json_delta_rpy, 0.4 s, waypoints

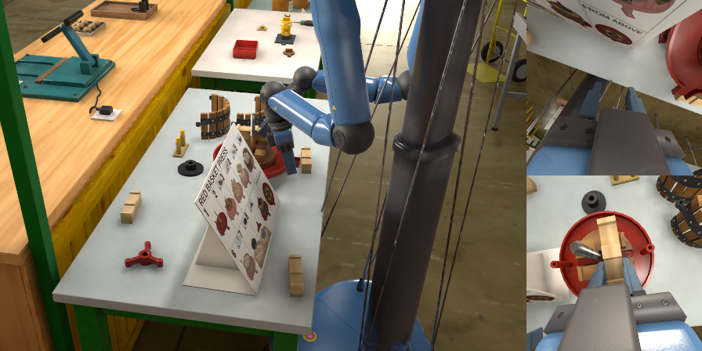R 415 117 911, 39 39 -84, 71 -71 0, 32. L 195 182 904, -26 -14 -96, 79 -60 -13, 45. Base. Camera -896 1124 1761, 67 -52 -53, -60 -80 3

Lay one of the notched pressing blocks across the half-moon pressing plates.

{"right": {"position": {"x": -0.6, "y": -0.9, "z": -16.7}, "grip": 0.00}, "left": {"position": {"x": -0.1, "y": -0.1, "z": 0.1}}, "base": {"forward": 0.0, "left": -0.1, "turn_left": 0.0}}
